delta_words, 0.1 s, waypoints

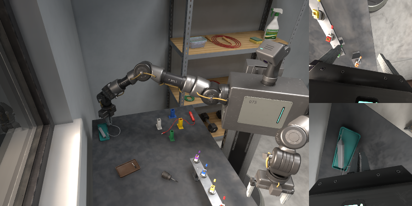R -303 927 1074, 1 100 0, 58 -1 81, 7. L 419 767 456, 0 100 0, 97 0 -24, 110. Base. Camera 975, 0 58 81, 100 1 0

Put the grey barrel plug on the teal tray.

R left 35 down 5 away 5 ccw 21 close 7 L up 1 B500500500
